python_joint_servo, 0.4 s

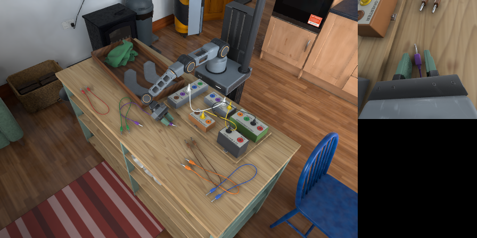R joints 4 80 34 57 89 62, 667 119 26, -15 85 -51, 98 18 1, 31. Torso joints 478. Base. Camera 1367 851 1171, -49 -46 -74, -69 72 1
arm.servo_j([0.064, 1.393, 0.589, 0.991, 1.560, 1.088])
arm.gripper.move(0.031)
torso.move(0.478)
base.move(0.000, 0.000, 0.000)

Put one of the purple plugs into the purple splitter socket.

arm.servo_j([0.062, 1.421, 0.551, 0.988, 1.570, 1.093])
arm.gripper.move(0.000)
